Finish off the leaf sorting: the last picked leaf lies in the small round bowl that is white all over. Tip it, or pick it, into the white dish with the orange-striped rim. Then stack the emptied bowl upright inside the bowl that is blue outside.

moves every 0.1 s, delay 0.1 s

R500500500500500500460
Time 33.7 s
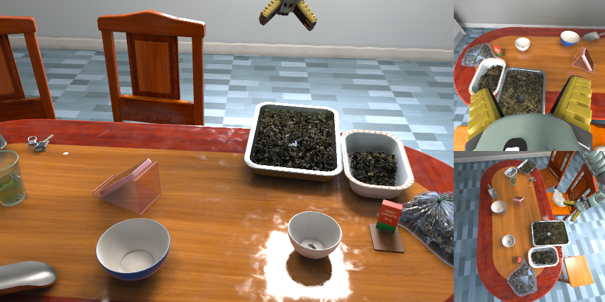C536 R537598523495557418401486496087e502552566

R514501497501500500460
R536501491502500501460
R551500482502500501500
R553498475502499501500
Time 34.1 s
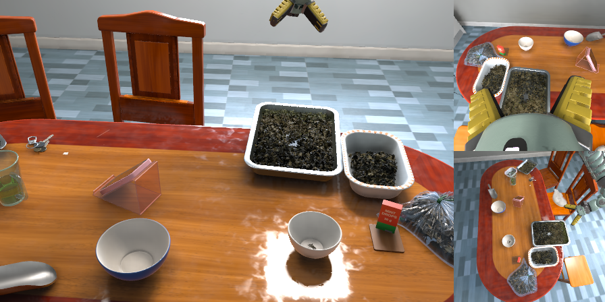C536 R547598521494558419401485496087e509553565

R548497469503499501460
R544495463503499501460
R539493458503499500460
R533491454503499500465
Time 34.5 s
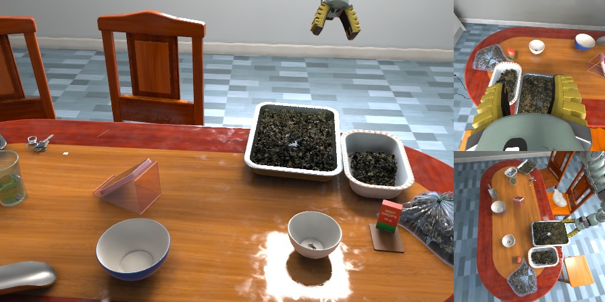C536 R567597507493560420402483495061e529553556

R526489451503499501500
R520487448503498501500
R514487447
R508486445502499500500
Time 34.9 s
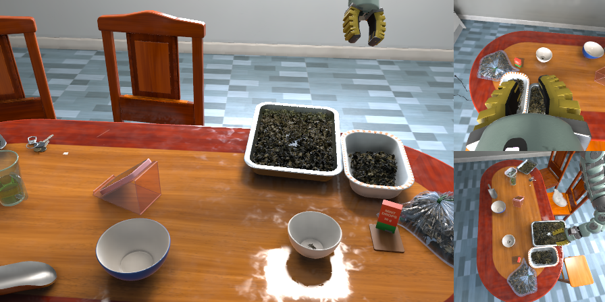C536 R577592486494563423402482493031e542552542

R503484445502499500500
R498484445502499500500e508491466
R493484447502499501500e505490466
R489483447502499501500
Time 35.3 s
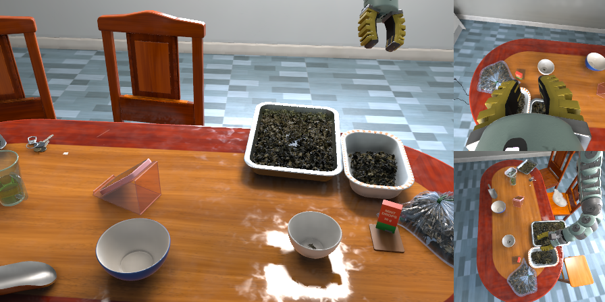C536 R578586462493566425402481492031e547549526

R487481448502499500500
R483482448502499501500
R479482450
R476482452501499501500
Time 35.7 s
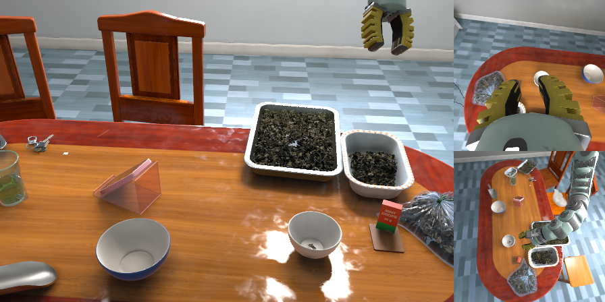C536 R571578440493568427402480491031e547545510

R474481453
R472480454501499500500
R478486467
R489494485501500500500
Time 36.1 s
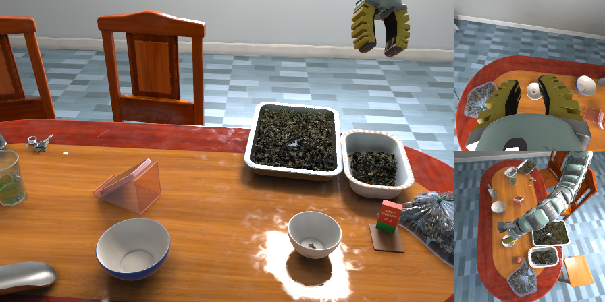C536 R560570420494569428403479489031e542540494

hold
hold
hold
R500501500
R500503500e502502501
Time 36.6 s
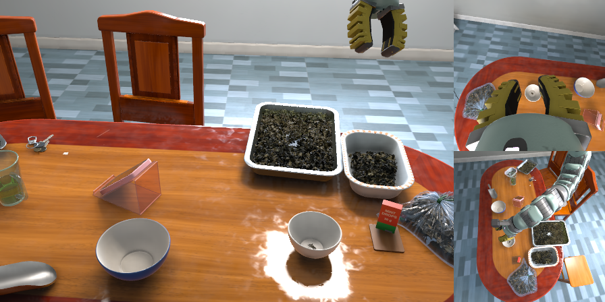C536 R559570419494569428403480489031e541539491

R500507500e502506501
R500511500e501511501
R500514500e500515500
R500518500e500519500
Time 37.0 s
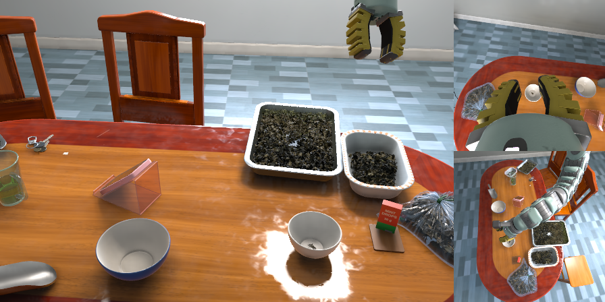C536 R559573419493569428403480489031e541542491

R501522500e500522500
R500525500e500523500
R500527500e499524500
R500525500e499524500
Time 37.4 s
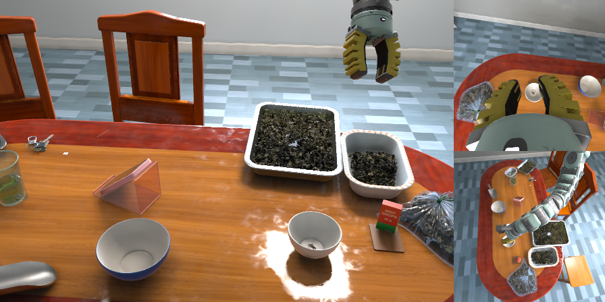C536 R559583419493569428403480489031e541551491

R500524500e500523500
R501523500e500523501
R500523500e500523500
R500521500e500522500
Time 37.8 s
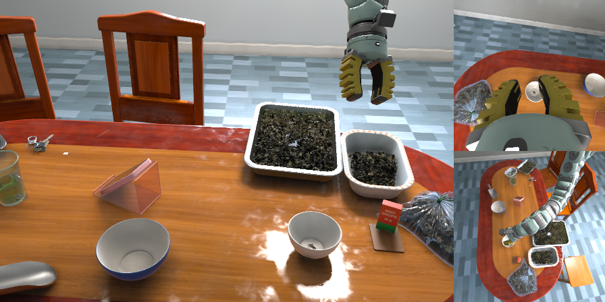C536 R559594419493569428403480489031e541561491

R500522500e500522500
R500523500e500522500
R500522500e500522501
R500521500e500522500
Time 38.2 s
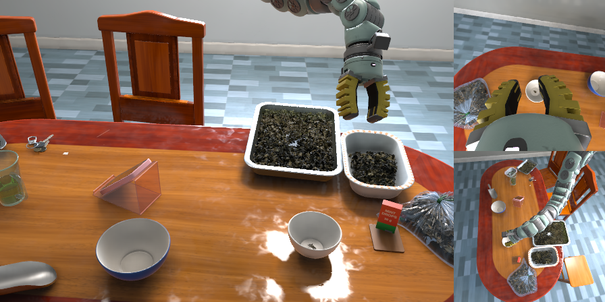C536 R559604419494569428403480489031e541570491

R500522500e500522500
R500522500e500522500
R500522500e500522500
R500521500e500522500
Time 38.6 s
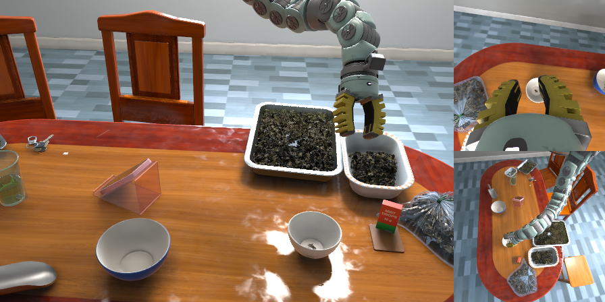C536 R559613419493569428403480489031e541580491

R500522500e500522500
R500521500e500522500
R500522500e500522500
R500523500e500522500
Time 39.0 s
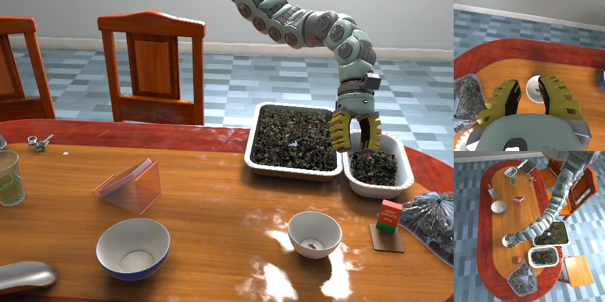C536 R559622419493569428403480489031e541589491

R500523500e500522500
R500521500e500521500
R500520500e500521500
R500520500e500521500
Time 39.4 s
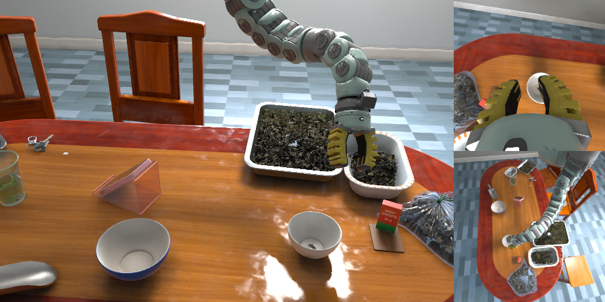C536 R559631419493569428403480489031e541598491

R500521500e500521500
R500521500e500521500
R500522500e500522500
R500522500e500522500
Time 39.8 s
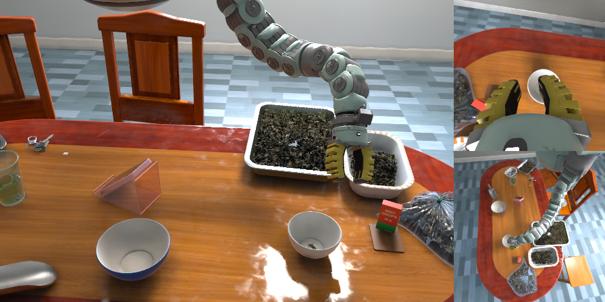C536 R559640419494569428403480489031e541607491

R500522500e500522500
R500521500e500522500
R500521500e500522501
R500519500e501521501
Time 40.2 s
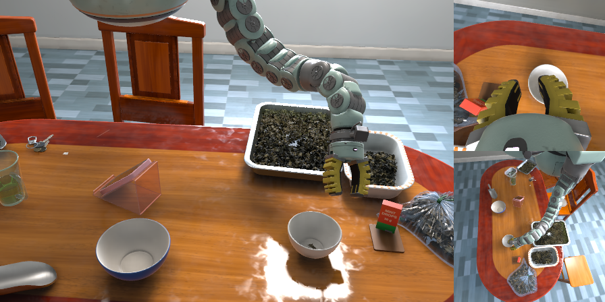C536 R559650419493569428403480489031e541617491

R501516500e501520501
R500513500e501515500
R500509500e500509500
R500505500e500504500
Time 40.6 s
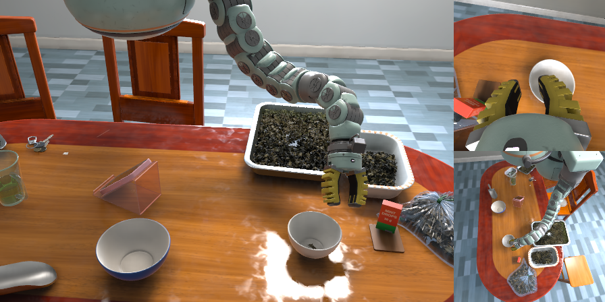C536 R559656419494569428403480489031e541625491

hold
hold
hold
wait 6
R498514492
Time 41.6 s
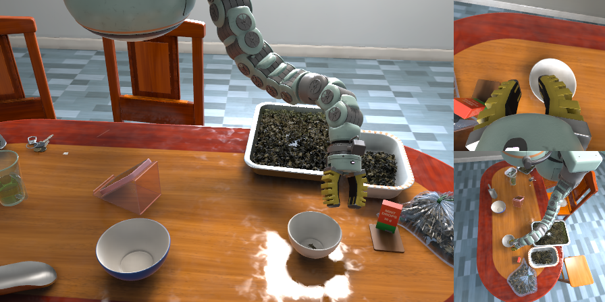C536 R559657419494569428403480489031e541626491

R496528485
R494533485500500501500
R495530491
R496525496
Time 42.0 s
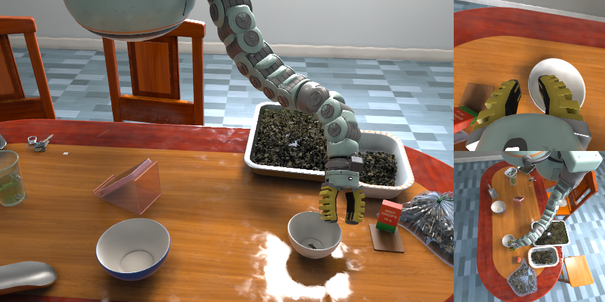C536 R558666414493569428403479489031e539628486

R497518497
R498510499
hold
hold
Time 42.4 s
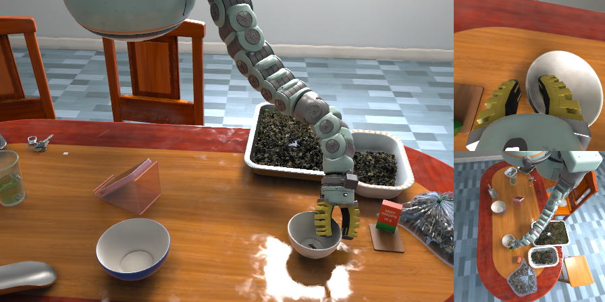C536 R556674412493569428403479489031e538629484

hold
R500501499500499500469
hold
R500500500500500500500
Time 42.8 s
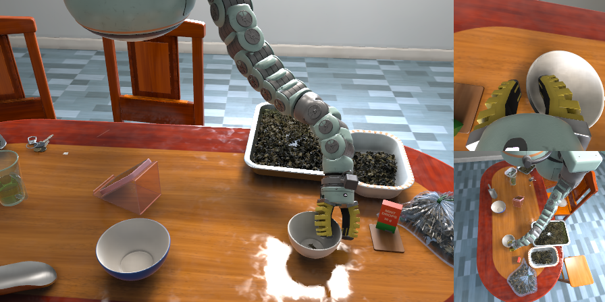C536 R556674412493569428403479488031e538629484

hold
hold
hold
hold
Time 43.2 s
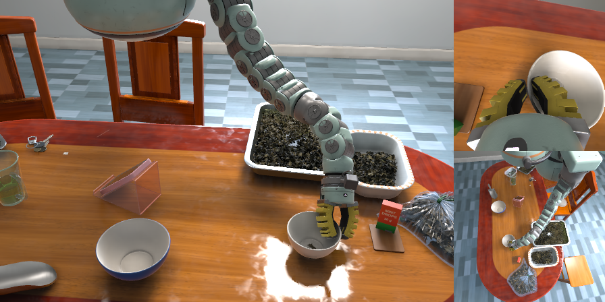C536 R556674412493569428403479489009e538629484

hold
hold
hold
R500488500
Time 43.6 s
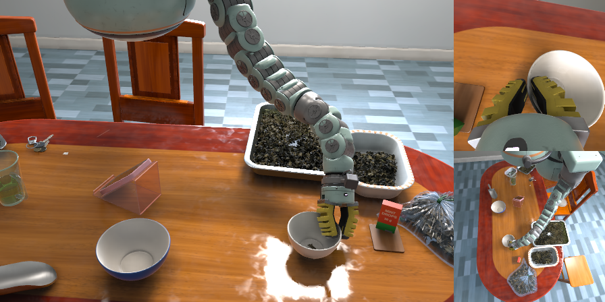C536 R556674413493569428403479489006e538629484

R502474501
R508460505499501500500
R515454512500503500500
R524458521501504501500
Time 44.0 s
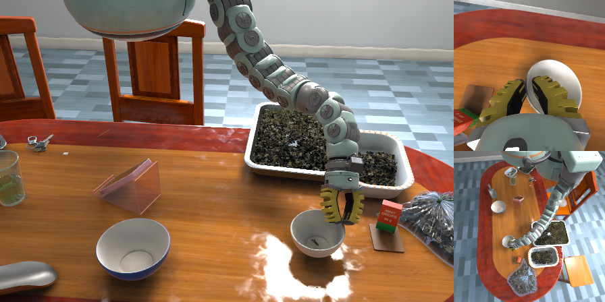C536 R558662414493569428403479490011e539627486

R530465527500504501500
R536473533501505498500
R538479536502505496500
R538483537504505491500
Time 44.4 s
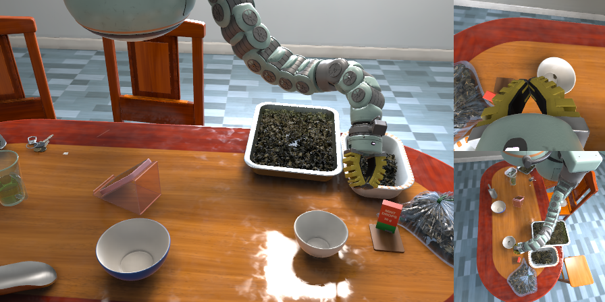C536 R571648426490570429402482495000e550620493

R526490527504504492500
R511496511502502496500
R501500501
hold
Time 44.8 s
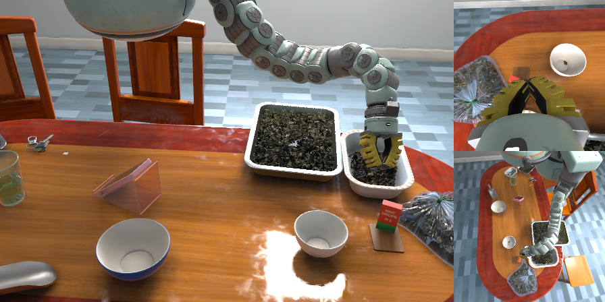C536 R580644435494573432400490499000e556615499

R494505494499497501529
R483515483499493503500
R471524474498490505500
R465527471497489506500
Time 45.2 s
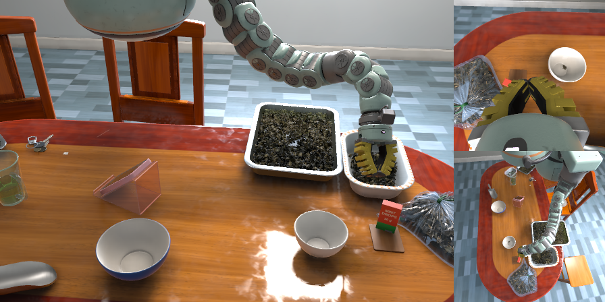C536 R576648430496572431401487493001e553618497

R466529472497490505500
R470533474498492504500
R478536478498494502500
R489536483
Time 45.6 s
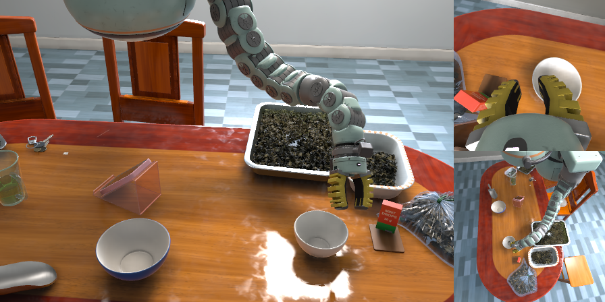C536 R562661419499570428404479481031e541627491

R496531489
R498524494
R498516498
R500507500
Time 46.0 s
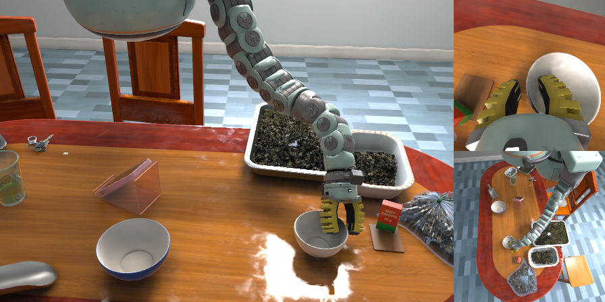C536 R559673414500569428404479480030e537631486

hold
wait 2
R500500500500500500469
R500500500
hold
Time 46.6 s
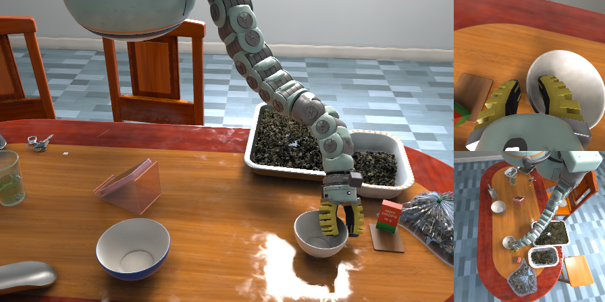C536 R560674414501569428404479479030e537631486

hold
hold
hold
hold
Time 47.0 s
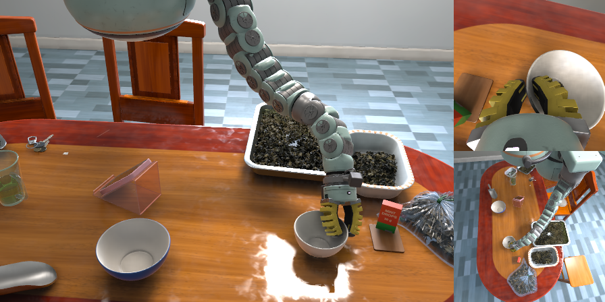C536 R560674414501569428404479479009e537631486

hold
hold
hold
R500489500
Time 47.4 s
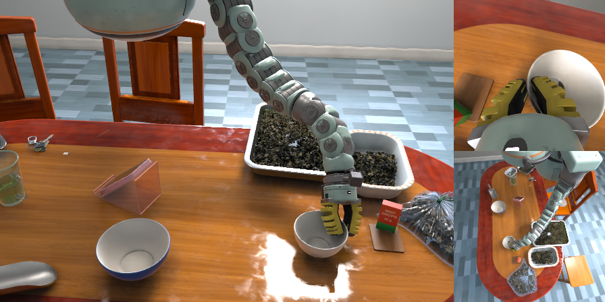C536 R560674414501569428404479479007e537631486

R502475501500501500500
R508460504500502500500
R516453510500504501500
R524454518499505501500
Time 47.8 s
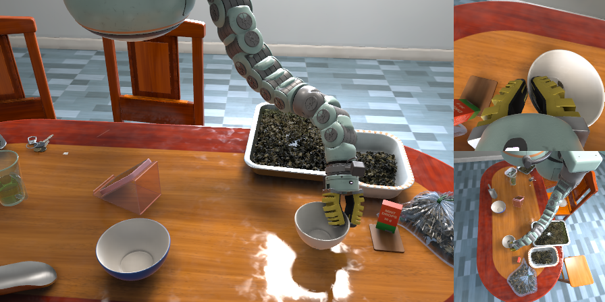C536 R560665416500570428404480481006e539629488

R531461526499506500500
R535470532501506498500
R538476536502506496500
R538480537504505491500
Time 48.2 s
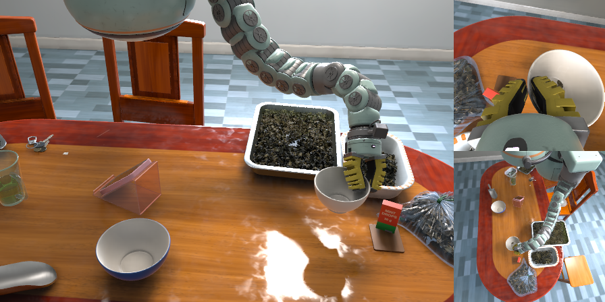C536 R572649426495570429403481488006e549621494

R536483537506505487500
R533486535507504484500
R530488534507504483500
R527490532507504482500e506490519
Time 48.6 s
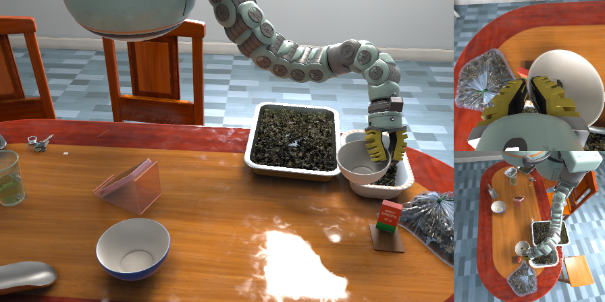C536 R587643441502576435400498495006e557615502

R524493531507503483500e503492519
R522494528507503483500
R520493528507503482500
R519493527507503482500
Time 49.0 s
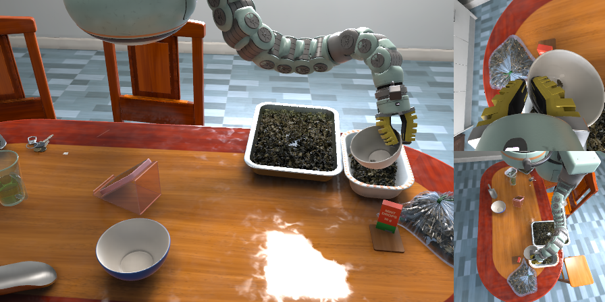C536 R597640454519580443403524501006e559612511

R518496527507502482500
R516497526506502482500
R514498524505502484500
R508498514503502490500
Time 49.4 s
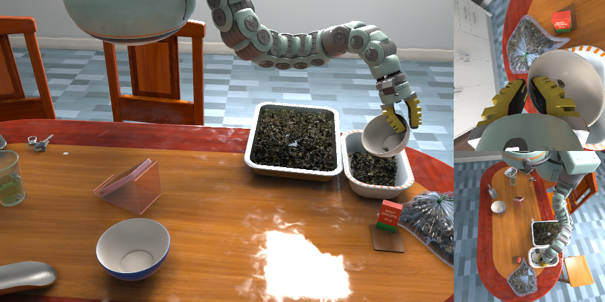C536 R604638466539577449413549508006e558612520

R504499505
hold
hold
R497498499502502493500
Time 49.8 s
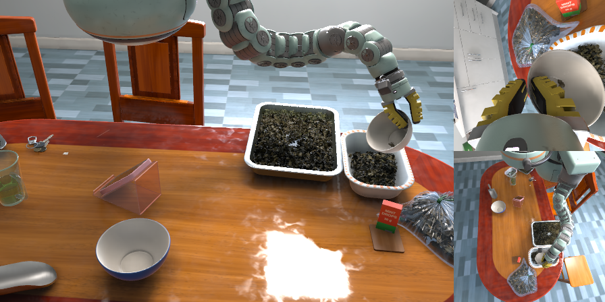C536 R607638469545575450418556511006e557613523

R493497497505505486500
R490498496505507484500
R491497496504508484500e487507507
R492498498504507484500e485512507
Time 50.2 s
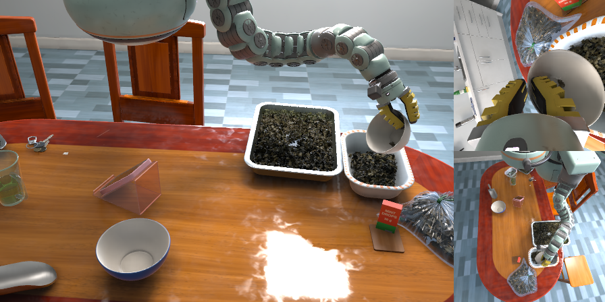C536 R604637468553569451429568519006e553614526

R491498497503507483500e485513507
R491501498503507483500e486513509
R491499499503508483500e486512510
R492500500502508483500e485514511
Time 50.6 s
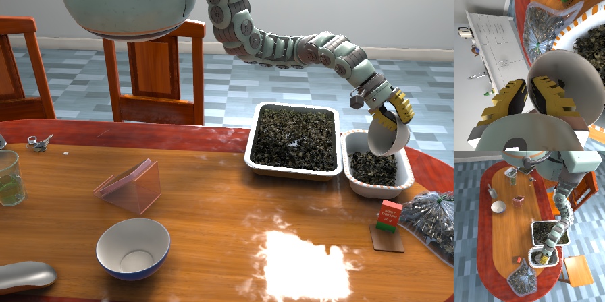C536 R600637467564557448450582529006e547619529

R492501500501507483500
R491501499501507483500
R491501500500507483500
R492502501500507483500
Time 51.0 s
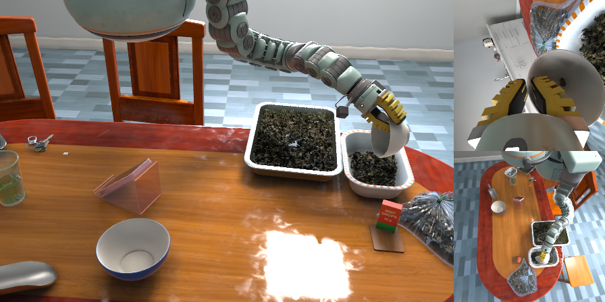C536 R597637467570541442476591535006e541624533

R492503501500508482500
R492504501500508482500
R492505502499507483500
R493505503498507483500
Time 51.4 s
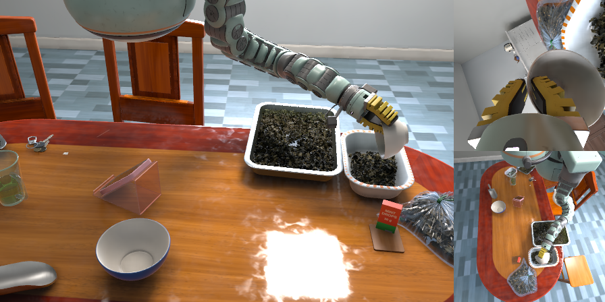C536 R593638468571522434504593535006e535631538

R494505504498507483500
R494505504497507483500
R494506503497507484500
R496504501498504490500
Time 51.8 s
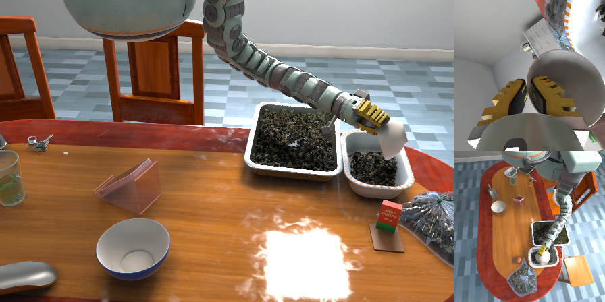C536 R590641470568502426530590530006e528640539

hold
hold
hold
hold
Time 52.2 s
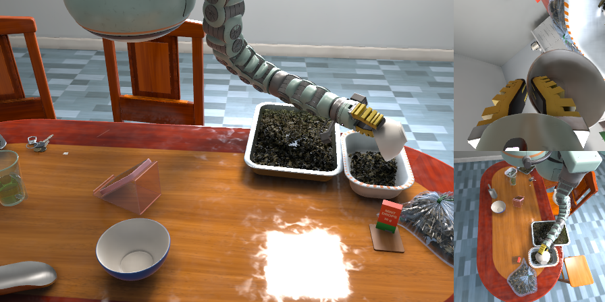C536 R589642470565495424539588528006e527643539

hold
R500499500
hold
R500499500500501499500
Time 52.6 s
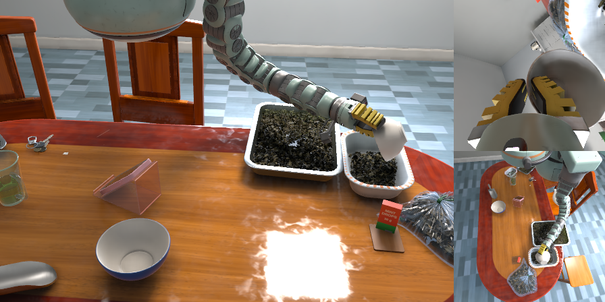C536 R589642470565495424539588528006e527643539

hold
hold
hold
hold
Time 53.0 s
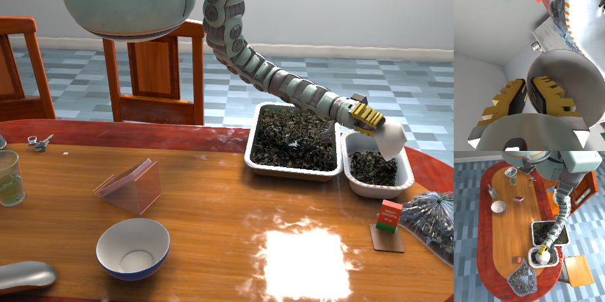C536 R589641470564495424539588527006e527642539

hold
hold
hold
hold
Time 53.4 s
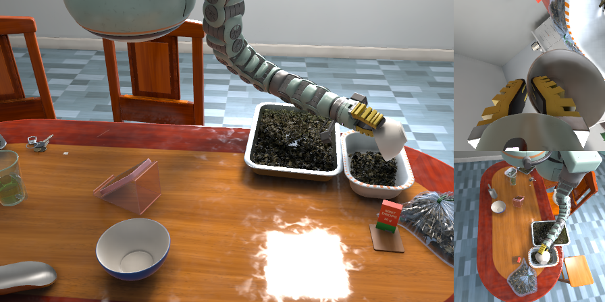C536 R589641470564495424539588527006e527642539

R489496485502500507500
R477493471503500515500
R469491463504501519500
R467492464504502519500e508483483
